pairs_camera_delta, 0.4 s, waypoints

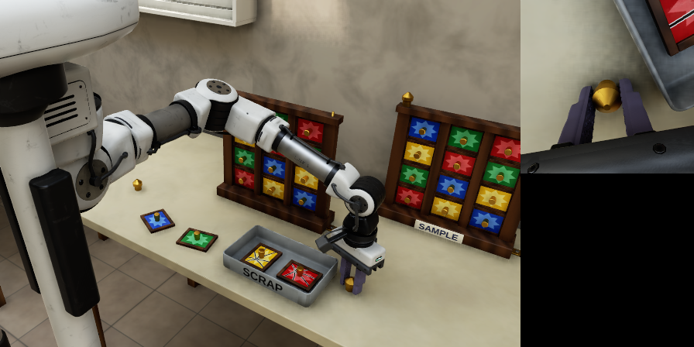R 198 240 977, -2 87 48, -60 -40 69, 26. Base. Camera 697, 2 -87 -49

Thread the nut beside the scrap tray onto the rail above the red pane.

position x=+0 y=-10 z=-6 grip=-26
